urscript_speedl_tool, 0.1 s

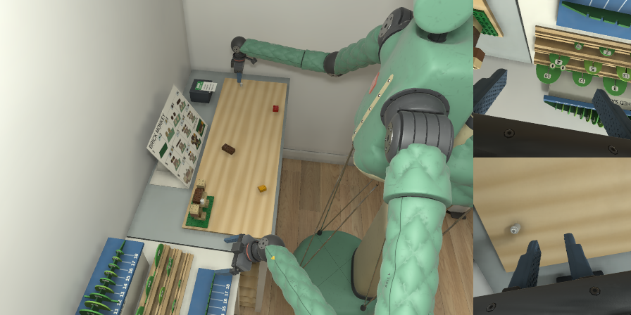R 6 1228 1611, 0 100 -1, -13 -1 -99, 32. L -55 1161 527, -74 64 18, -24 0 -97, 110. Base. Camera 2112, -1 77 64, 100 1 0

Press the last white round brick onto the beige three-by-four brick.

speedl(in_tool([0.009, -0.183, 0.110, 0.00, 0.00, 0.00]), a=5) # right
rq_move(182) # right
speedl(in_tool([0.000, 0.000, 0.000, 0.00, 0.00, 0.00]), a=5) # left
rq_move(0) # left
set_base([0.000, 0.000, 0.00])
